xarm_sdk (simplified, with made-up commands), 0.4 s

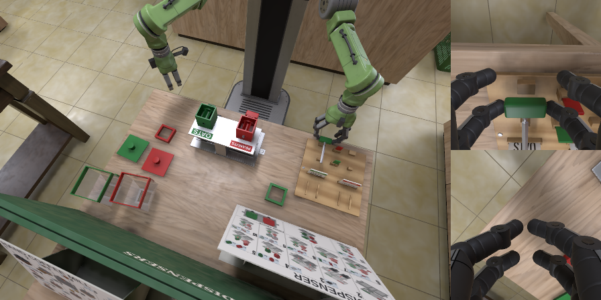R 474 -280 913, 0 1 -100, 71 71 1, 3, tips 18 -10 147, 18 10 147, -18 15 147, -18 -15 147. L 470 358 836, 18 0 -98, 1 100 0, 60, tips 18 38 147, 18 -38 147, -18 -29 147, -18 28 147. Base. Camera 954 142 1575, -37 -17 -91, -34 94 -4
right.set_servo_cartesian([474.0, -279.6, 913.0, 179.6, -0.1, 135.1])
right.set_gripper_position(23)
right.move_thumb(18.4, -9.7, 146.6)
right.move_index(18.4, 9.6, 146.9)
right.move_middle(-18.4, 14.8, 146.6)
right.move_ring(-18.4, -14.7, 146.6)
left.set_servo_cartesian([470.4, 358.0, 836.0, 179.9, 10.2, 179.2])
left.set_gripper_position(403)
left.move_thumb(18.5, 38.1, 147.0)
left.move_index(18.4, -37.6, 146.8)
left.move_middle(-18.4, -28.5, 147.0)
left.move_ring(-18.4, 28.2, 147.2)
base.move(0.0, 0.0, 0.0)

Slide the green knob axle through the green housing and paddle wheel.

right.set_servo_cartesian([473.8, -279.6, 913.1, 179.6, -0.1, 135.1])
right.set_gripper_position(26)
right.move_middle(-18.4, 15.4, 146.1)
right.move_ring(-18.4, -15.4, 146.1)
left.set_servo_cartesian([470.2, 357.9, 856.4, 180.0, 10.0, 179.2])
left.set_gripper_position(402)
left.move_thumb(18.5, 38.0, 147.0)
left.move_index(18.4, -37.3, 146.8)
left.move_middle(-18.4, -11.7, 142.2)
left.move_ring(-18.4, 11.6, 142.4)
base.move(-0.1, 0.0, 0.0)
